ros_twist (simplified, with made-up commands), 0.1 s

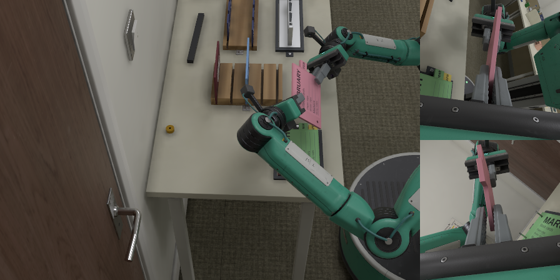R 454 17 176, 37 91 17, 71 -16 -69, 12. L 506 113 206, -49 -81 -33, -71 15 69, 6. Base. Camera 606 1166 1345, 8 -62 -78, -100 -6 -5

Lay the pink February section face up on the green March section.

right_twist: {linear: {x: 0.000, y: 0.000, z: 0.000}, angular: {x: 0.00, y: 0.00, z: 0.00}}
right_gripper: {position: 0.000}
left_twist: {linear: {x: 0.000, y: 0.000, z: 0.000}, angular: {x: 0.00, y: 0.00, z: 0.00}}
left_gripper: {position: 0.000}
cmd_vel: {linear: {x: 0.000, y: 0.000}, angular: {z: 0.00}}
